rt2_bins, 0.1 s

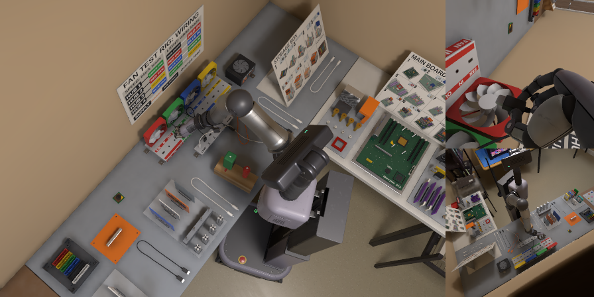R 537 -221 964, 69 -26 -68, 39 92 4, 2, tips 14 32 90, 15 55 92, 5 38 52, -8 37 46. Base. Camera 221 376 2443, 7 -36 -93, -95 -30 5

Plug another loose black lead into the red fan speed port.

0 138 140 115 126 121 128 255 128 128 128 128 128 128 128 128 128 128 128 128 128 128 128
